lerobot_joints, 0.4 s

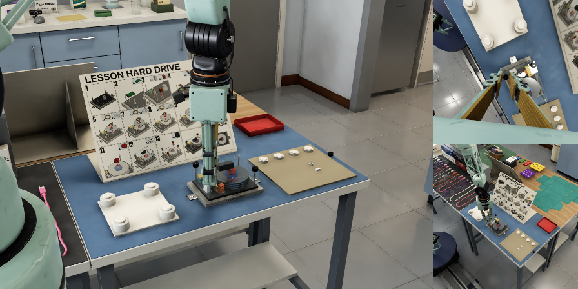R joints -13 52 119 1 9 68, 667 151 82, 0 0 -100, 82 57 0, 21. Torso joints 288. Base. Camera -110 -517 665, 69 57 -44, 64 -77 0
{"j1.pos": -13.2, "j2.pos": 51.6, "j3.pos": 119.5, "j4.pos": 1.1, "j5.pos": 8.8, "j6.pos": 67.6, "grip.pos": 12, "t1.pos": 287.7, "forward.pos": 0.0, "left.pos": 0.0, "turn_left.pos": 0.0}

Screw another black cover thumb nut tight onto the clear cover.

{"j1.pos": -13.2, "j2.pos": 51.7, "j3.pos": 119.4, "j4.pos": 1.2, "j5.pos": 9.0, "j6.pos": 28.1, "grip.pos": 12, "t1.pos": 287.6, "forward.pos": -0.1, "left.pos": 0.0, "turn_left.pos": 0.0}
